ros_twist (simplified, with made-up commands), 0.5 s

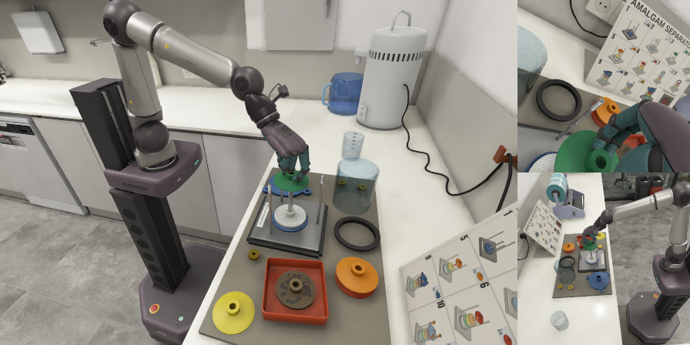R 577 -105 191, 2 -1 -100, 93 -36 2, 20, tips 15 28 124, 24 63 125, 6 63 125, -10 43 56, -22 42 51. Base. Camera 689 -626 567, -29 76 -57, 94 33 -5

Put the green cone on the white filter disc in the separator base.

twist: {linear: {x: 0.001, y: 0.000, z: -0.123}, angular: {x: 0.01, y: 0.00, z: -0.01}}
gripper: {position: 0.006}
thumb: {thumb_x: 0.000, thumb_y: 0.000, thumb_z: 0.000}
index: {index_x: 0.000, index_y: 0.000, index_z: 0.000}
middle: {middle_x: 0.000, middle_y: 0.000, middle_z: 0.000}
ring: {ring_x: 0.000, ring_y: 0.000, ring_z: 0.000}
little: {little_x: 0.000, little_y: 0.000, little_z: 0.000}
cmd_vel: {linear: {x: 0.000, y: 0.000}, angular: {z: 0.000}}
